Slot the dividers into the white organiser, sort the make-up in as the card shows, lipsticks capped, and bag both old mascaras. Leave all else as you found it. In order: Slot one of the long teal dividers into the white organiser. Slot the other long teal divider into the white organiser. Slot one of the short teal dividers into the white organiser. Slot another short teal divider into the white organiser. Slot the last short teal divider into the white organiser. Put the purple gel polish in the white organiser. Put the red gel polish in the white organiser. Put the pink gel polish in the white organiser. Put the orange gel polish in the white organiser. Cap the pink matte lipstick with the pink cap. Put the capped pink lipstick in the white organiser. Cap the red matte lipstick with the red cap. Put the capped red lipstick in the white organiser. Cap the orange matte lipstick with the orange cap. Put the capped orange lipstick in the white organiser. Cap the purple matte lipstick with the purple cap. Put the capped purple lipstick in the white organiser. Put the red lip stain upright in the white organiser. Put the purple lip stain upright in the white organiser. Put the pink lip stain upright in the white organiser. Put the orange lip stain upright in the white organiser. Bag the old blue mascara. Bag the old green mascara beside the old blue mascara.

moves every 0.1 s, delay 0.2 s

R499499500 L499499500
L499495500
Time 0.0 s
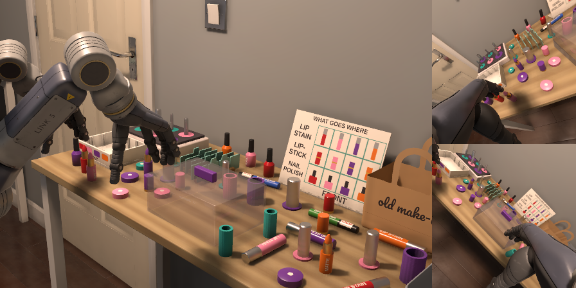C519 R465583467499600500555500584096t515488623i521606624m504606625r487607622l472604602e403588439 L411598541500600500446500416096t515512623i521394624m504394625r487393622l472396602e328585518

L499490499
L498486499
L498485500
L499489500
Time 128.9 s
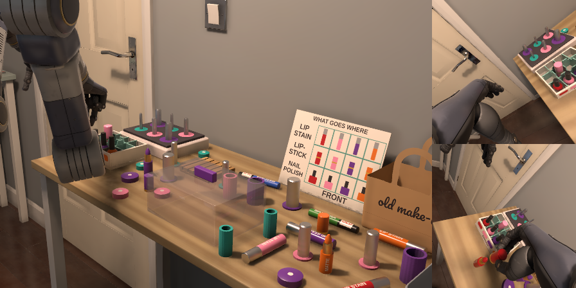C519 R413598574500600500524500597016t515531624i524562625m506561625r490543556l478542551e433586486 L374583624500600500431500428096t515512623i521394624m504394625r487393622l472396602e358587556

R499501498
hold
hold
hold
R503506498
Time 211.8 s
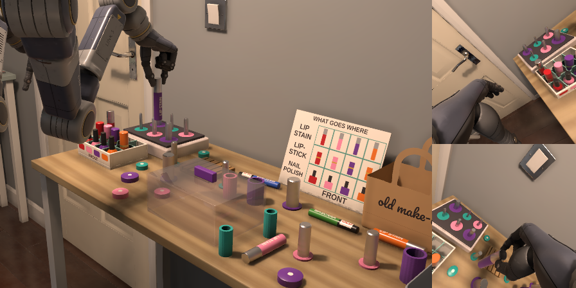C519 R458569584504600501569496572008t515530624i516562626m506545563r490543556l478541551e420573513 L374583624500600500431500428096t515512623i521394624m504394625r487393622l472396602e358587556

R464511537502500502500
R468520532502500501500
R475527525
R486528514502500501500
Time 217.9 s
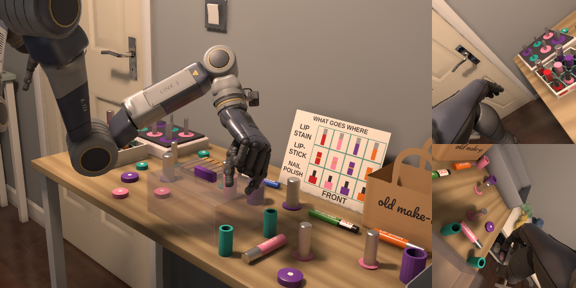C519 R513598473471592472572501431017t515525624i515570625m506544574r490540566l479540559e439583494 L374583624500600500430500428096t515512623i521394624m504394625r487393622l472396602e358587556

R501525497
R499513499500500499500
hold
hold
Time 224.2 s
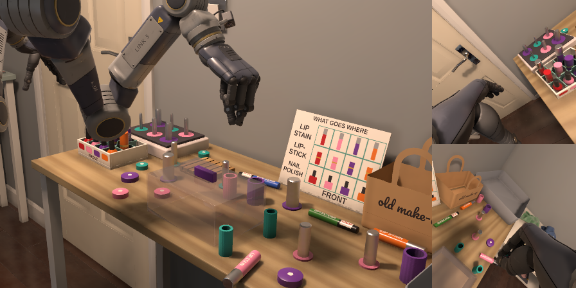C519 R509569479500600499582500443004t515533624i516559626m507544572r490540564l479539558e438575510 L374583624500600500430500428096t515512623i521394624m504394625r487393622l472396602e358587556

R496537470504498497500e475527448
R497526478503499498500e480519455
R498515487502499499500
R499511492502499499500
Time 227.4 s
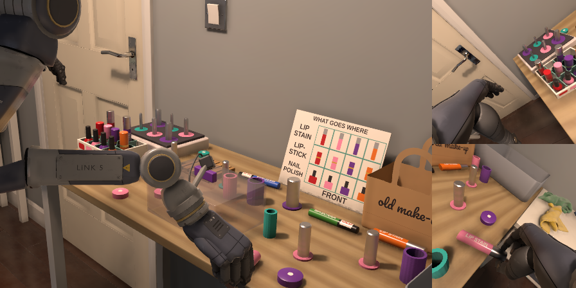C519 R507627446508599515586500450008t515531625i515565626m507544574r490540566l479539559e403576433 L374583624500600500431500428096t515512623i521394624m504394625r487393622l472396602e358587556

Rr500500499l500500499
R500498500m500500498
R500493501
R500487502
R501480503
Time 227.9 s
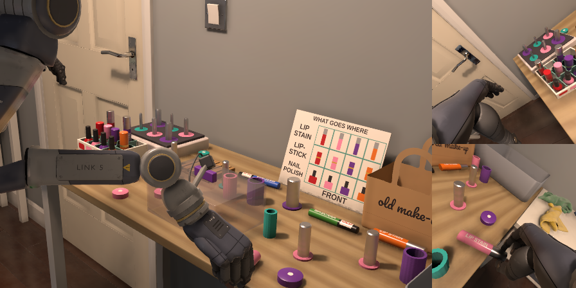C519 R507626446508598515586500450009t515530624i515565625m507544573r490540565l479539559e403576433 L374583624500600500431500428096t515512623i521394624m504394625r487393622l472396602e358587556

R503473504
R504469507r500500499e510505502
R505468510e514508505
R508470514
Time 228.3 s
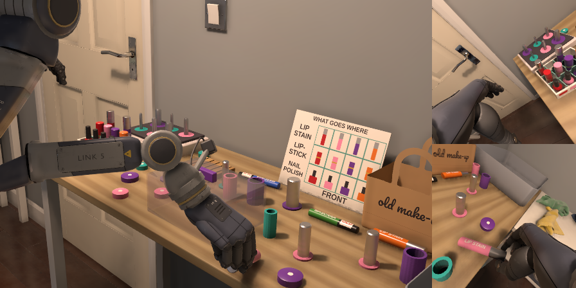C519 R508615448508598515586500449009t515530624i515565625m507544573r490540565l479539559e406578434 L374583624500600500431500428096t515512623i521394624m504394625r487393622l472396602e358587556

R511473518
R513478521
R512482520
R509486516e519510528
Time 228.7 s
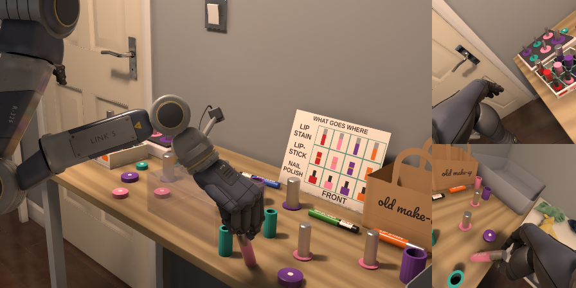C519 R512604455508598515586500450009t515530624i515565625m507544573r490540564l479539558e416585444 L374583624500600500431500428096t515512623i521394624m504394625r487393622l472396602e358587556

R505491511e512506519
R502495505e505503511
Re501501504
hold
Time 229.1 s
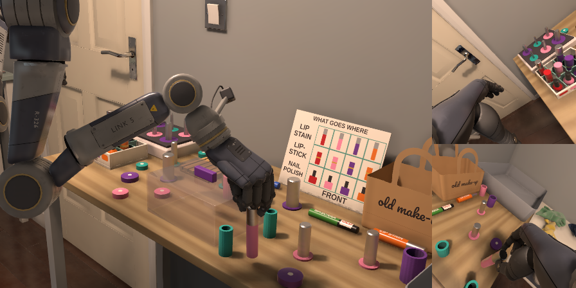C519 R516599462508599515586501450009t515530624i515565625m507544573r490540564l479539558e422588454 L374583624500600500430500428096t515512623i521394624m504394625r487393622l472396602e358587556

hold
Rt500504499i500497499l500500499
Rt500508498i501492498m500500497r500501498l500500498e499503514
R499500499r500500497l501500497e499504526
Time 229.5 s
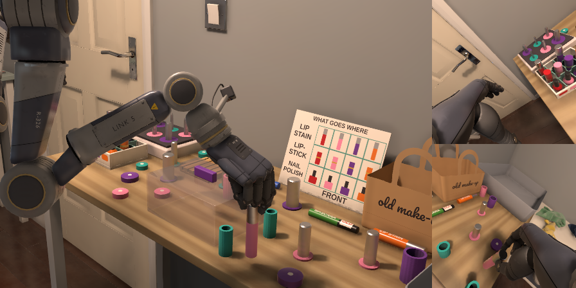C519 R516599462508598515586500450009t515530624i515565625m507544573r490540564l479539558e422588454 L374583624500600500431500428096t515512623i521394624m504394625r487393622l472396602e358587556

Rt501508498m500500497e499503525
Rm500500497r500500497l501501498e500502519
R499498499m500500497r500500497l500501498e501501517
R499489500m500500497l500500498e509500541
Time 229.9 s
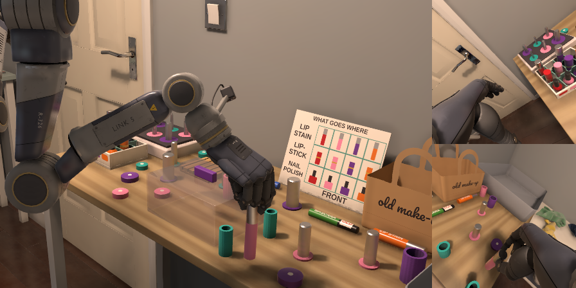C519 R516599462508598515586500450007t515531624i515563625m507544569r491540561l479539556e422589464 L374583624500600500431500428096t515512623i521394624m504394625r487393622l472396602e358587556

R499478500m500500497r499501497l500500498e522496563
R500463500e538488570
R500451500m500500497l500501498e551479561
R498446501e555474546
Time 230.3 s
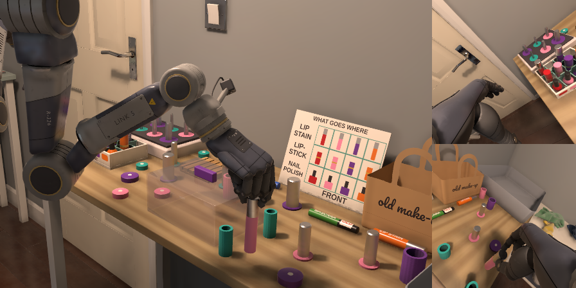C519 R516592462508598515586501450007t515532624i515564625m507544566r490541558l479540553e431587487 L374583624500600500431500428096t515512623i521394624m504394625r487393622l472396602e358587556

R495447505500498500500m500501498r500501499e551474533
R487460520500495500500e524483522
R478477537500493500500r500501499l500501499e492496513
R473490546500492500500e471506505
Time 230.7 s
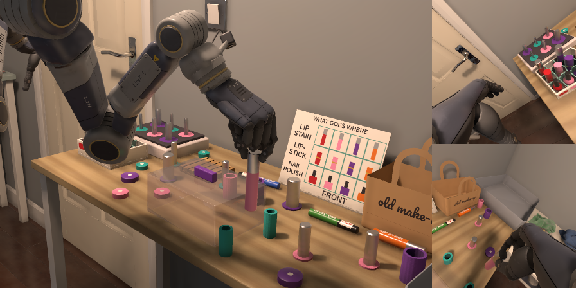C519 R515570464509598515587500451008t515532624i515564625m507545563r490542557l478541552e450576502 L374583624500600500431500428096t515512623i521394624m504394625r487393622l472396602e358587556

R472497549500491500500e464510500
R472500549500490500500e459506504
R472501549501490500500e456499510
R473501548501491501500e453494512
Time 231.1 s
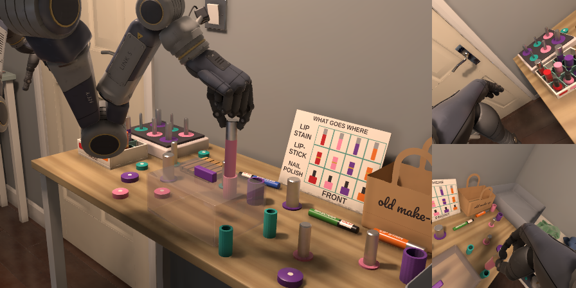C519 R503565485507599515593499463008t515532624i515564625m507545563r490542556l478542551e435579504 L374583624500600500431500428096t515512623i521394624m504394625r487393622l472396602e358587556

R472500548500491501500e452490511
R472500548500491500500e452489508
R472500548500491500500e456489503
R472500548500490501500e462489499
